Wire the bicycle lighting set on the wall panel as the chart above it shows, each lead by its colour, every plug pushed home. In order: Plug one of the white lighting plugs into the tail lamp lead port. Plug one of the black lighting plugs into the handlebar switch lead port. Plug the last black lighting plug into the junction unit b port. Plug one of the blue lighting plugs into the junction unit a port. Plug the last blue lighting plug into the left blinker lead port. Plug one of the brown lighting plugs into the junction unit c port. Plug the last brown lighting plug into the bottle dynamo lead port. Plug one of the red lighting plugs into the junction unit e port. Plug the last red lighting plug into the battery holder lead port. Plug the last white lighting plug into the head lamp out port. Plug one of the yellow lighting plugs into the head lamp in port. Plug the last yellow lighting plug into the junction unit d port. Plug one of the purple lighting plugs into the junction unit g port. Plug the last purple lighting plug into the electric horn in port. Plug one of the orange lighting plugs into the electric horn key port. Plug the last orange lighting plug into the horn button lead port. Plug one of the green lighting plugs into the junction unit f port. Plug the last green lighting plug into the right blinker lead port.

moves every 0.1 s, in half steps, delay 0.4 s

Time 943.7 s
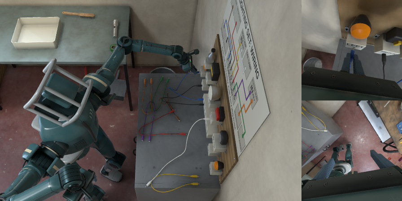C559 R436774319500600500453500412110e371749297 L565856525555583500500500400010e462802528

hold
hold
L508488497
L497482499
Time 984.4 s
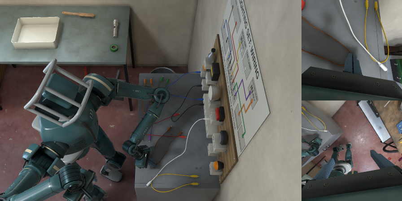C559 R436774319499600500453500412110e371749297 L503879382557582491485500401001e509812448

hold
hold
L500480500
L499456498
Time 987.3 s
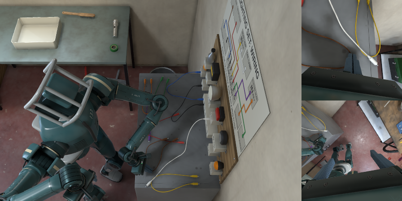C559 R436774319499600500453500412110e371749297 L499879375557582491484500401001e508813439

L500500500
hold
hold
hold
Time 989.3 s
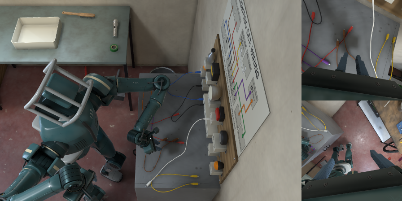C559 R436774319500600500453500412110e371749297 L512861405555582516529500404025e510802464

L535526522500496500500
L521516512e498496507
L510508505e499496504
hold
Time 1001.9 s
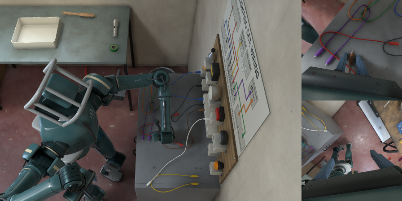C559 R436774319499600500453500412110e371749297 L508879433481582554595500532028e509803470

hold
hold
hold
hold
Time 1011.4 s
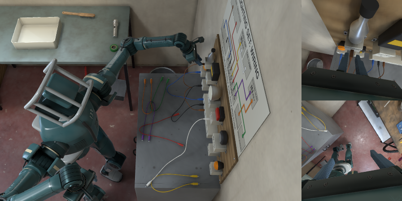C559 R436774319499600500453500412110e371749297 L563816511557582500500500400022e465802527

L463538392499516503503e502502499
L466544393499518503500e506496498
L466546395498518501500e511498494
L465550398498516501500
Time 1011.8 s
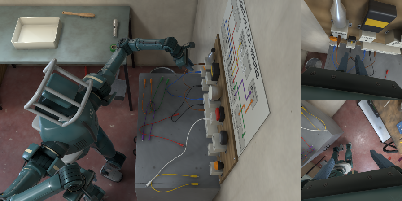C559 R436774319499600500453500412110e371749297 L551816494558582495491501400022e461805528

L466552400498516501500
L466556402499516503500
L467558403499514503500
L468562407499514503500
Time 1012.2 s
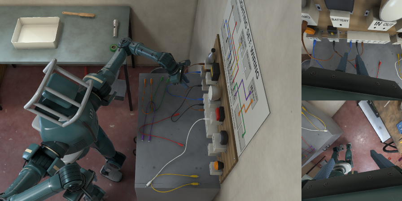C559 R436774319500600500453499412110e371749297 L545825472557582489480500402025e463804528

L469564409498514501500
L470566411498514501500
L468568412499514503503
L470572413499514503500
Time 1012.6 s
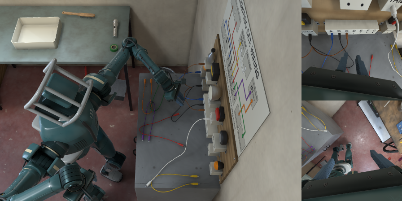C559 R436774319499600500453499412110e371749297 L540838452554582483470500405025e471800524

L474574418498514501500
L487574424500512500500e562496439
L502572432500508500500e561498431
L520560447500506500500
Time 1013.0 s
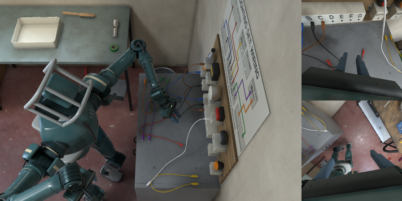C559 R436774319500600500453499412110e371749297 L535850435553582479462500407028e480798518

L526546466
L523526481
L514512491
L505504496
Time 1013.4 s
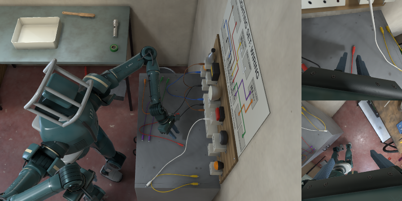C559 R436774319500600500453500412110e371749297 L535867418551582475455500411028e496798502

hold
hold
L511518494500498500500
L520534489500496500500
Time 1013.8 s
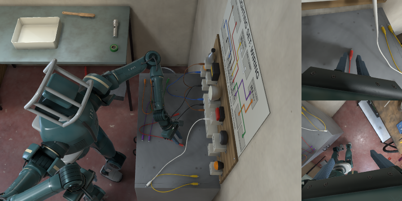C559 R436774319500600500453500412110e371749297 L539871416551582474455500411028e498799499

L514540493500496500500
L506534498
L500524500
L497516499
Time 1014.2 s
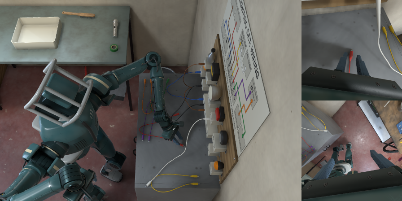C559 R436774319500600500453500412110e371749297 L541874415551582475456500410028e500800496

L500508500
hold
hold
L500504500499500503472
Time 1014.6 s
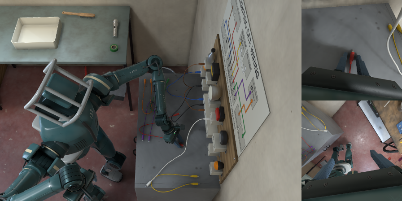C559 R436774319500600500453500412110e371749297 L541879415552582475457500410028e500802495

hold
hold
hold
hold
hold
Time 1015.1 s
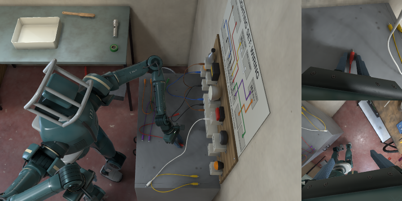C559 R436774319500600500453500412110e371749297 L542880415552582475457500410019e500803495

hold
hold
hold
L494482500
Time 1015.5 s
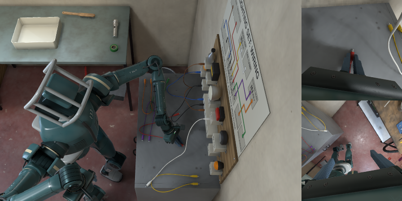C559 R436774319500600500453500412110e371749297 L541880415552582475457500410011e500803495

L485458499e496478508
L476428498
L467410496502498499500
L460402495501498497500
L455400492501498496500
L457398491497498492500e492464507
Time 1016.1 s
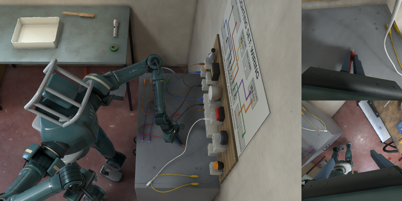C559 R436774319499600500453499412110e371749297 L540876414551582475457499410011e500801496

L461396492497498491500
L468392494494498487500
L475390494492498484500
L477390493492498482500
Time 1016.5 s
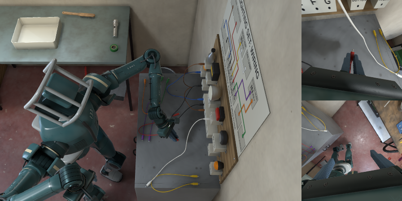C559 R436774319499600500453500412110e371749297 L531853413553581475458500409011e497793499

L477392493492498484500e493460498
L477394495492498484500e492458496
L480396496494498483500e494460494
L482398498494498483500e492460494
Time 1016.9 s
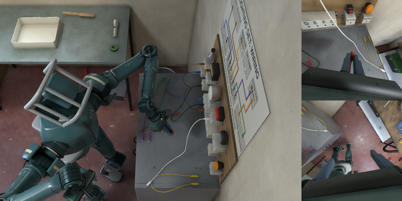C559 R436774319500600500453500412110e371749297 L524830411561574472459500409011e495786501

L485398499492498484500
L484398501492498484500
L482398504492498484500
L484400503492500484500
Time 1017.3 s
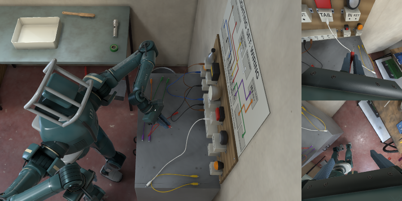C559 R436774319499600500453499412110e371749297 L519808410570564469460500408011e494778500

L486408503494500483500e484466497
L490424501495498487500
L492442501497498491500
L497468499496500495500
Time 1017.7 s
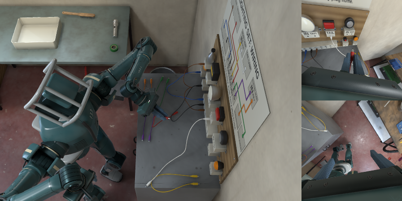C559 R436774319499600500453500412110e371749297 L515786410577554467461499408011e491771499

L500488500
hold
hold
hold
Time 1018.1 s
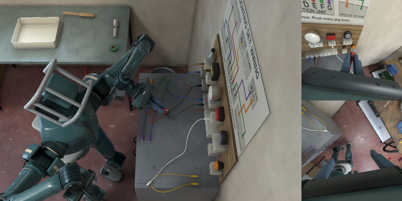C559 R436774319500600500453500412110e371749297 L512771410582546466461500408011e489766498

hold
hold
hold
hold
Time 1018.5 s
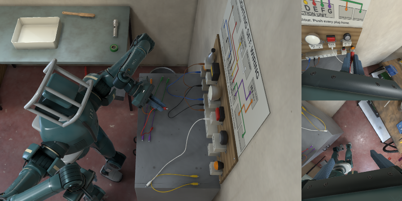C559 R436774319500600500453500412110e371749297 L513771410582546465461500408011e489766498

hold
hold
L513500481
L526500459503500501500
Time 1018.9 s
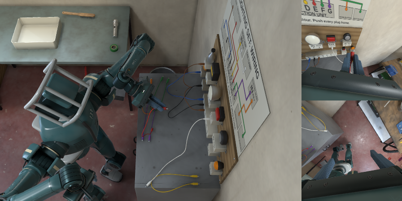C559 R436774319500600500453500412110e371749297 L513771410582546465461500408011e489766498

L543502435504500505500
L554508422503500508500e524480435
L559532431503496509500e524490441
L558560455504492511500e524508454
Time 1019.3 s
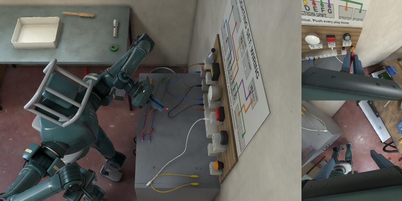C559 R436774319500600500453499412110e371749297 L514771408582546465461500408011e491765494

L542584494505490513500e520526485
L525596530505488515500e513536514
L509598556505486515500e506542536
L502596569505486515500e499544547
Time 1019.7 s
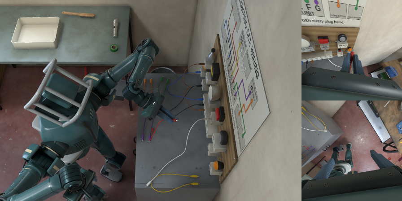C559 R436774319500600500453500412110e371749297 L526775394579552469463500407011e496763482

L499592572505486515500e494544551
L499592572506486517500e491544554
L505592570503486516500e487546549
L514592567503486516500
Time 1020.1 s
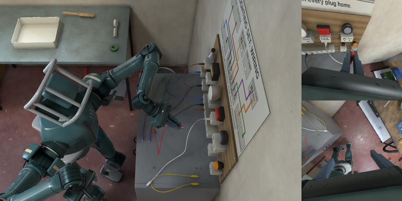C559 R436774319500600500453500412110e371749297 L531792399576560476471500404011e498769486

L522592564503486516500
L528592562503484516500
L533590559501484516500
L540588554501486515500
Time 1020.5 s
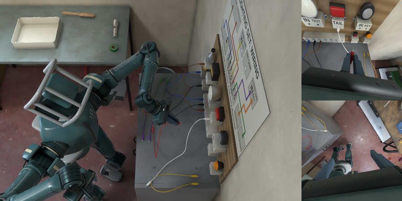C559 R436774319500600500453500412110e371749297 L531814416571570487482500402011e495781499

L553584545502490512500
L567578534501490510500e501512502
L578568524501492508500
L581554515499494504500
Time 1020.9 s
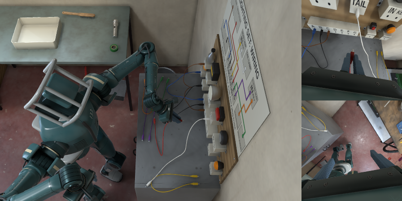C559 R436774319500600500453500412110e371749297 L536831428564577494492500400011e493789505

L572542507
L558528501
L537514498
L520506495
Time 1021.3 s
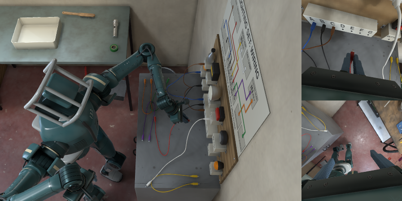C559 R436774319500600500453500412110e371749297 L551850437557582500500501400011e493793505

L508502497
hold
hold
hold
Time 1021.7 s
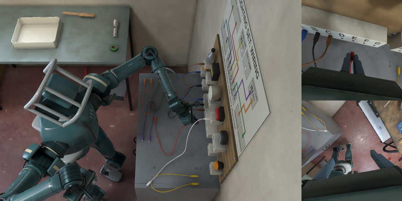C559 R436774319500600500453500412110e371749297 L562855438557582500500500400011e496794502

L512496504
L526494508
L527496505
L522498501
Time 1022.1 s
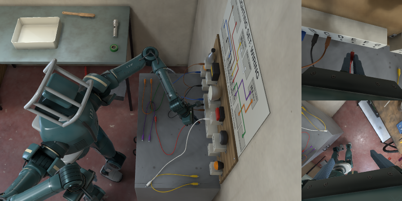C559 R436774319500600500453500412110e371749297 L562856438557582500500500400011e496794501

L521498499
L523500500
L529500499
L535500498
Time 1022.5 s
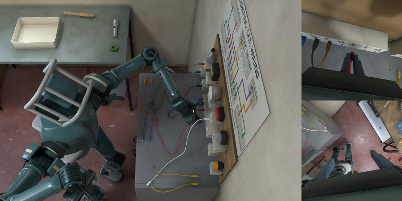C559 R436774319500600500453500412110e371749297 L566855439557582500500500400011e496794501

L533500497
hold
hold
hold
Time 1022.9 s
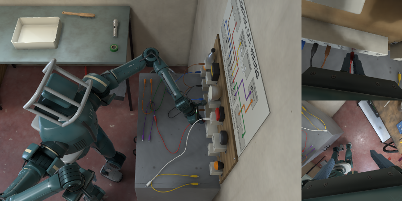C559 R436774319500600500453500412110e371749297 L570855439556583500500500400011e498794498

L511500501
L503500501498500494511
L500500500
hold
hold
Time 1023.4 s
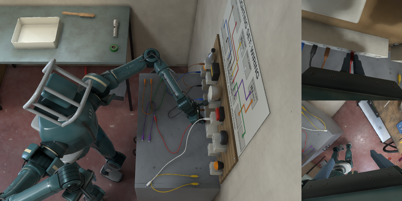C559 R435774319500600500453500412110e371749297 L570855439555584501500500400011e498794498

L496496501
L480482503
L456464502500496500500e486486520
L424452507500484500500e482484523
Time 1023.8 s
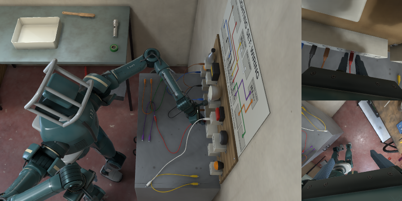C559 R436774319500600500453500412110e371749297 L570855439557582500500500400022e498794499

L400450511501470502500e485484518
L393468515500452506500e497486499
L398490518500436506503e511490483
L405508520500430506500e519490470
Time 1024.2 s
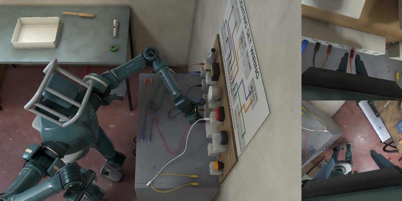C559 R436774319499600500453499412110e371749297 L566851439557582501501500400022e496793501

L407516519498428507500
L405526518496428508500
L404536516496428508500
L404546516496428508500
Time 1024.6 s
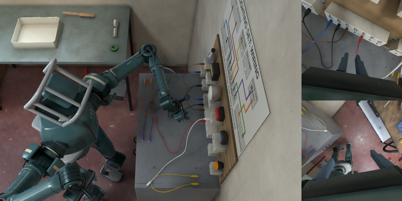C559 R436774319499600500453500412110e371749297 L542844442551584521538500408025e496790501

L406552515496430508500e514514478
L418554520496440506503
L434556523497450503500
L448556526496458501500e494550519
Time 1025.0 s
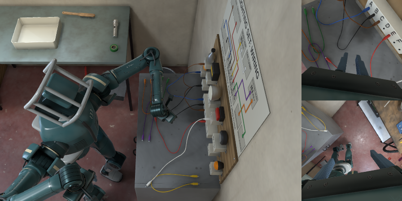C559 R436774319500600500453500412110e371749297 L523850444532586540579499438025e500792495

Re499500498 L465554533496470501500e480562534
L484546539498484501500e474552541
L496530531498492501500
L499516515
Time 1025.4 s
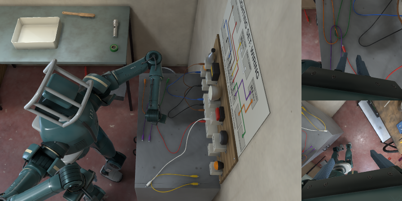C559 R436774319500600500453500412110e371749297 L507862448512588546597500475028e500798496

hold
L500502500
hold
hold
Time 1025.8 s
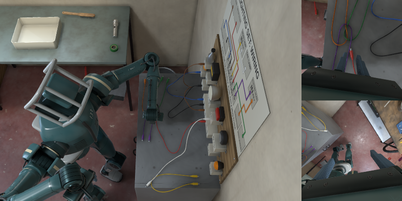C559 R436774319500600500453500412110e371749297 L503870455506588546599500486028e496805502

L514518472500500500496e516522471
L524536447e528540446
L519540456e522534454
L507530483e507520483
L500520500
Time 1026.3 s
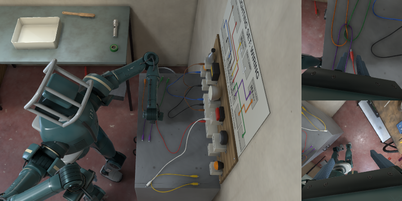C559 R436774319500600500453500412110e371749297 L503870455506588546599500486028e496805502

L499514503
L495508510
L488504521
L488502527
